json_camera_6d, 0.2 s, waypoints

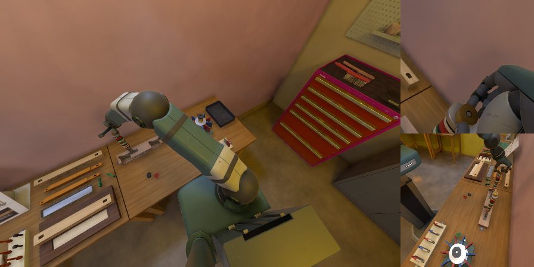R -493 3 812, -10 62 78, -75 -56 35, 12, tips 17 27 106, 18 65 107, 7 43 70. Base. Camera 978, 0 -54 -84
{"arm": {"position": [-0.493, 0.003, 0.812], "rotation": [-0.654, 0.545, -0.525, -0.750, -0.562, 0.350], "gripper": 0.012, "thumb": [0.017, 0.027, 0.106], "index": [0.018, 0.065, 0.107], "middle": [0.007, 0.043, 0.070]}, "base": [0.000, 0.000, 0.000]}

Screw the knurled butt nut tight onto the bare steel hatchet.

{"arm": {"position": [-0.495, 0.004, 0.812], "rotation": [-0.779, 0.215, -0.589, -0.536, -0.715, 0.448], "gripper": 0.000, "thumb": [0.018, 0.031, 0.105], "index": [0.018, 0.060, 0.106], "middle": [0.007, 0.043, 0.067]}, "base": [0.000, 0.000, 0.000]}
